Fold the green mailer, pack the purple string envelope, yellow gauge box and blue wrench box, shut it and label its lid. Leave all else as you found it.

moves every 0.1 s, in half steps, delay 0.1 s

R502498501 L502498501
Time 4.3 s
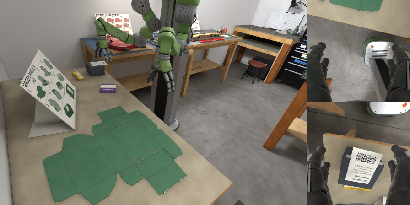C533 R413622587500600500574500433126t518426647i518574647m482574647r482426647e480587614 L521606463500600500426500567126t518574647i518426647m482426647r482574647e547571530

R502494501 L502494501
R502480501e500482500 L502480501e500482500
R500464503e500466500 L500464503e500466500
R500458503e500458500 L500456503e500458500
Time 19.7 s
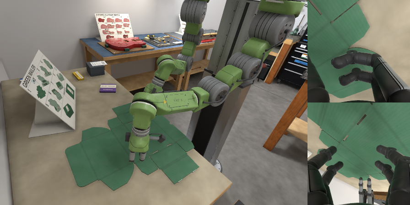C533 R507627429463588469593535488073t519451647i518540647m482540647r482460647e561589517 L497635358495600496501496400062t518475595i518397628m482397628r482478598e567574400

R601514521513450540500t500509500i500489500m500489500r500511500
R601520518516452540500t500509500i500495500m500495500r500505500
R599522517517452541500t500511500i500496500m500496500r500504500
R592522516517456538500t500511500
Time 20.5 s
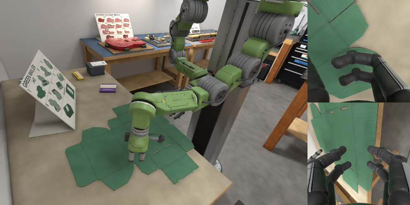C533 R539633435444573460559569542042t519469647i518527646m482527646r482473646e548587532 L496635358494600496501496400062t518475595i518397628m482397628r482478598e567574400

hold
hold
R503526503 L491524498504514495500
R503554503 L481550497507526492500
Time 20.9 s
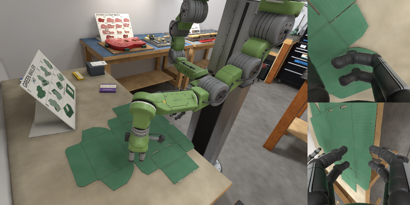C533 R539635435445573460559568542042t519471647i518529647m482529647r482471646e548588532 L496637358495600497498497400062t518475595i518397628m482397628r482478598e565573399

R503568503 L480556496505524491500
R500562500500500500500 L484546497502518494500
R491538492499500502500 L493532499501510498500
R477512483497500503500 L500524503
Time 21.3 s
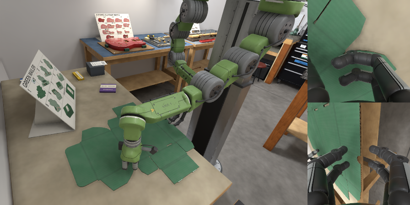C533 R538647434444573460559569542042t519471647i518529647m482529647r482471646e549590531 L492647358501600500484501401062t518475595i518397628m482397628r482478598e558567395

R472500481497500503500 L503520503
R473498479497500503500 L503520503
R483498486 L504514501i500499498m500499498
Li500498498m500498498
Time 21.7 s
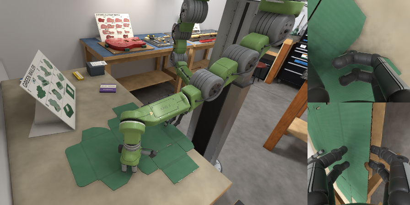C533 R533647430443571459558570541042t519471647i518529647m482529647r482471646e552591530 L492650358500600501484501401065t518475595i518394626m482394626r482478598e556566394

R499500502 L503508503i500501500m500501500
Li500504504m500504504
Li500504504m500504504
R502496501 Li500507506m500506506
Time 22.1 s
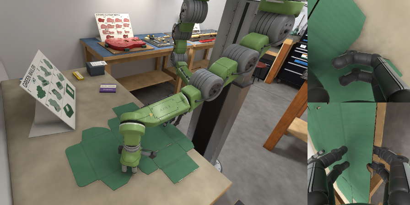C533 R532647430443571459558571541042t519471647i518529647m482529647r482471646e552591530 L492650358500600502484502401066t518475595i518393625m482393625r482478598e556565394

R501482498 L502510501
R497464497 L502514501
R495442496 L503514500i500503504m500504504
R492428493 Li500506506m500505505
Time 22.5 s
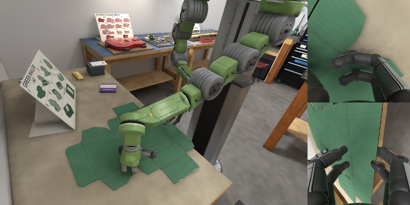C533 R532641430443571459558570541042t519471647i518529647m482529647r482471646e552590531 L492651358500600503484503401065t518475595i518394625m482394625r482478598e555564393

R486408488 Li500508508m500505504
R479396485 Li500511510m500503503
R470392477 Li500515513m500500499
R461396469e520486462 Li500513511m500497497
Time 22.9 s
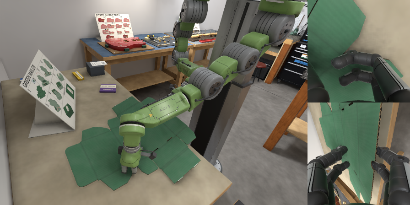C533 R528623427443571459558570541044t519471647i518530647m482530647r482471646e554588529 L492651358500600504484503401065t518475595i518394625m482394626r482478598e555564393

R450402463i500498500m500498500e517484449 Le508518512
R443410456
R435420452 Li500505504m500503503
R429428447i500497499m500497499 Li500506505
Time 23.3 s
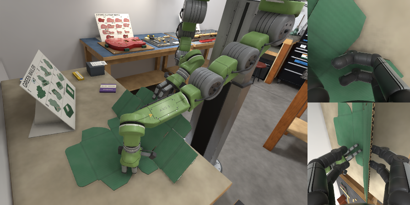C533 R517603419443571459558570541044t519471647i518530647m482530647r482471647e557585519 L492651358500600503484503401066t518475595i518393625m482391623r482478598e555564393

R431442448499500502500 Li500509508m500505505
R434456451m500497499 Li500513511m500506506
R437466457 Li500516513m500508507
R446474462 Lm500508508
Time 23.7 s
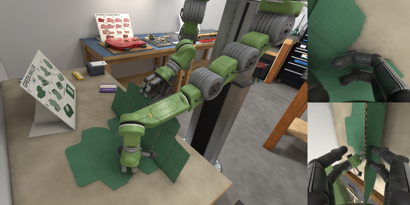C533 R501592407443571459558570541042t519471647i518529646m482529646r482471647e555583499 L492651358500600503484503401065t518475595i518394625m482393625r482478598e555564393

R467484477i500498500m500498500 Li500515512m500509508
R494496495 Li500513512m500511510
R533512523 L504512501492500501500i500512511m500505505
R565526548m500498500
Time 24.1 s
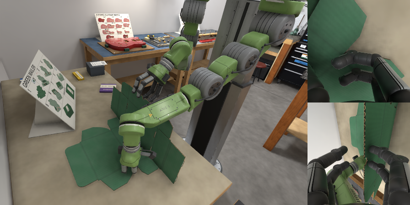C533 R497590405443571459558571541042t519471647i518528646m482528646r482471647e553582495 L492651358500600504483504401064t518475595i518395626m482395627r482478598e555564393

R578538557
R576548555
R570558550i500501500 Li500497497m500499499
R565566548m500501500 L504508498m500498498
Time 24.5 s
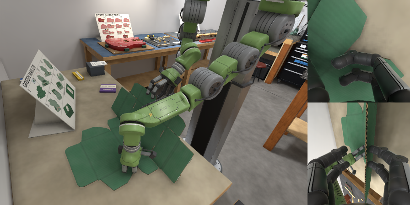C533 R515600417442570458557571541041t519471647i518527646m482527646r482471647e557585514 L492651358500600504484504401064t518475595i518395627m482394626r482478598e555564393

R554566541 L514472496492492501500
R544562532i500501500 L525428495493484502500
R537558527 L536412489495478503500i500501501
R536562526m500501500 L544422482496472502500i500502502m500502502
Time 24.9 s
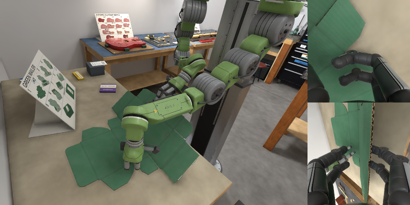C533 R524613424442570459557571541042t519471647i518529646m482528646r482471647e556587525 L496640356499600501493501400066t518475595i518393624m482393624r482478598e563572396

R531568522 L552446473497468503500i500503503m500503503
R526574519 L556462466497464503500i500503503m500503503
R524582518 L558470463497462503500m500502502
R523586517 L558470460497462503500
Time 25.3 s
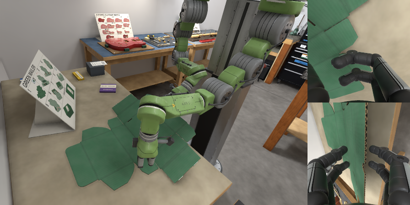C533 R529626428442570459557571541042t519471647i518529646m482529646r482471647e554588529 L506631351496600498515499401063t518475595i518396627m482395627r482478598e570575397

R516580512 L555474455498462506500
R509566508 L548480444498464506500
R509552508 L540492423498464509500
R516542512 L531506405498466509500
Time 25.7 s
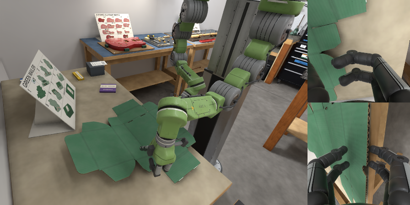C533 R532643430442570459557571541042t519471647i518529646m482529646r482471647e552591531 L517627337492600495544499410063t518475595i518396628m482396628r482478598e577576393

R533522523504498495500 L519522408498470511500
R547500535508500491500 L504538419498474511500
R535456527 L486564440498482514500
R512420508 L474576459498488517500
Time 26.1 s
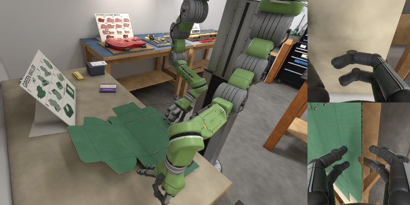C533 R539645435445574461560568543042t519471647i518529646m482529646r482471647e549590531 L518633321486599493559503420063t518475595i518396628m482396628r482478598e577573385

R489420480497500503500 L480554480
R471440454493500508500
R465466436492500512500
R463486426492500512500
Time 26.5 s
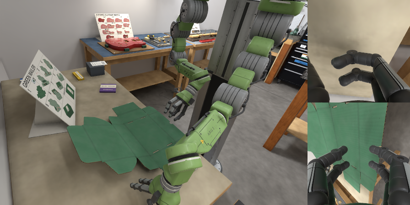C533 R535630427442570458557571541042t519471647i518529646m482529646r482471647e552589527 L515642317481598492562506422063t518475595i518396628m482396628r482478598e576571381

R462500425492500509500 L500500503499500502500
R458508427493500508500
R455514430
R457516437497500503500
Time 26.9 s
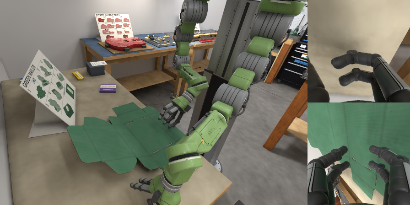C533 R526632411438565456553576538042t519471647i518529646m482529646r482471647e556593515 L514642317480598492562506422063t518475595i518396628m482396628r482478598e576572381

R474508459
R490502487
hold
hold
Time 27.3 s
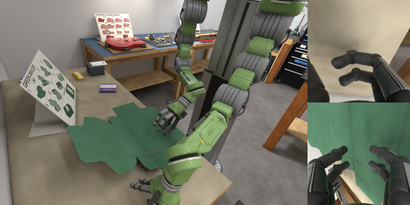C533 R522633405438565456553576538042t519471647i518529646m482529646r482471647e557593510 L514642317480598492562506422063t518475595i518396628m482396628r482478598e576572381

hold
L502498501
R497510500499500502500 L494510510
R490530497 L484532528
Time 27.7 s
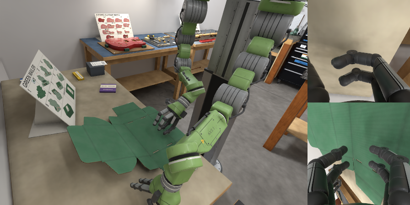C533 R522633405438564456553576537042t519471647i518529646m482529646r482471647e557593511 L514642317480598492562506422063t518475595i518396628m482396628r482478598e576572381

R489538498 L472538545500498500500
R493530502500498500500 L467522551
R500522503 L465506549500500500500
R500526506 L468500546
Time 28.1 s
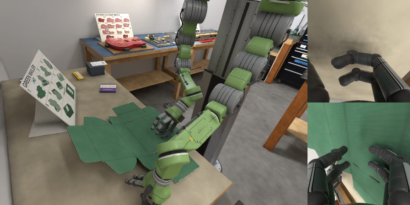C533 R520639405438564455552577537039t519471647i518526646m482526646r482471647e557594510 L508649327480598492563506422063t518475595i518396628m482396628r482478598e574574386

R497526503i500504501m500504501 L471488533500504500500
R496524502i500507502m500507502 L481470513501512498500
Ri500510502m500510502 L486454498501520498500
Ri500512502m500512502 L487450494503522497500m500498498
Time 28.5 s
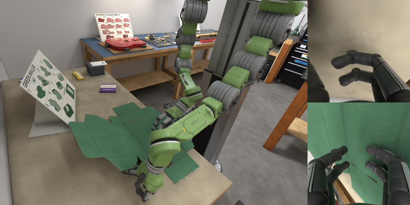C533 R521640405439565455553576538035t519471647i518521645m482521645r482471647e557594510 L504643331480598494556506417062t518475595i518396628m482397629r482478598e571573387

Ri500514503m500514502 L486450498503522497500
Ri500515503m500515502 L483450504501524496500i500498498m500500499
Ri500516503m500516502 L485454514502528494500m500501501
Ri500517502m500517502 L488458524506530490500
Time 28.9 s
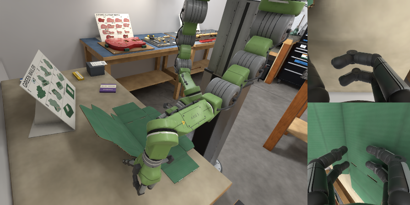C533 R521640405439565455553576539037t519471647i518523646m482523646r482471647e557594509 L501633332482598498540505409062t518475595i518397629m482396628r482478598e569568386

Ri500517502m500518502 L494470534509526487500
Ri500518502m500518502 L500476543509518484500i500500499
Rm500519502 L506482548506510484500
Ri500518501m500519501 L508486549502506486500i500501500
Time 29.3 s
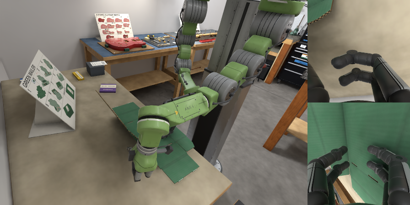C533 R520640404439565455553576539039t519471647i518526647m482526647r482471647e557594509 L501627341493600504527506404061t518475595i518398629m482396628r482478598e565565387

Ri500518501m500519501 L511496549498504487500i500498498
Ri500518501 L511506549494506489500i500495496
R499526504497502503500m500519500 L513520546494506492500
Ri500518501 L518532537i500497498
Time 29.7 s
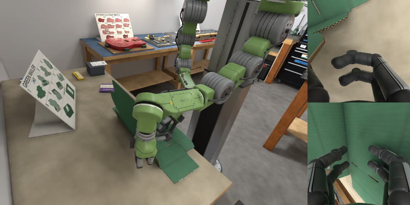C533 R520639404439565455553576539041t519471647i518527647m482527647r482471647e557594509 L503627350499600501524501403063t518475595i518396627m482396628r482478598e566568393

R500528506m500519500 L522536530
R500528506 L524532524i500501501
L526526522i500504504
Ri500518501 L527520523i500502501
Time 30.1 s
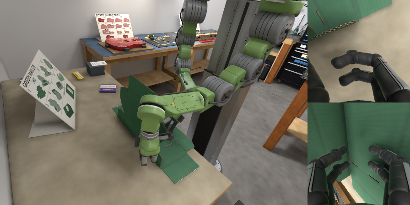C533 R520639404439565455553576538041t519471647i518528647m482528647r482471647e557594509 L507633356500600501524500403066t518475595i518393625m482396628r482478598e570574398

Rm500519500 L528520526i500499499
L526520525
Rm500520501 L524524524i500498498
L524526521i500501500
